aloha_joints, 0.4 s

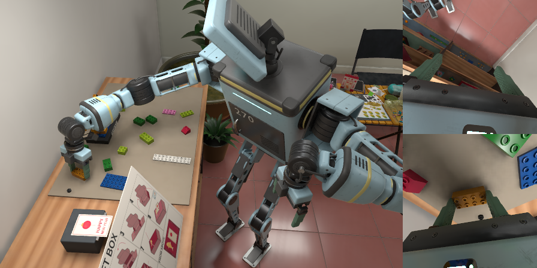R joints 96 35 -67 43 73 -80 -13, 671 -406 30, 15 5 -99, -32 95 0, 62. L joints 120 71 -79 134 105 -101 36, 341 297 205, 0 -1 -100, 49 87 0, 110. Torso joints 445. Base. Camera 883 475 963, -52 -51 -68, -71 70 1
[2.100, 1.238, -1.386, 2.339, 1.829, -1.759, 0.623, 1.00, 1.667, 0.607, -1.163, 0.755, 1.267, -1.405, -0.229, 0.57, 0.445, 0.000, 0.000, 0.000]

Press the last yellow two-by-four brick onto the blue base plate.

[2.102, 1.237, -1.385, 2.338, 1.831, -1.760, 0.622, 1.00, 1.691, 0.671, -1.206, 0.952, 1.275, -1.450, 0.044, 0.48, 0.444, 0.000, 0.000, 0.000]
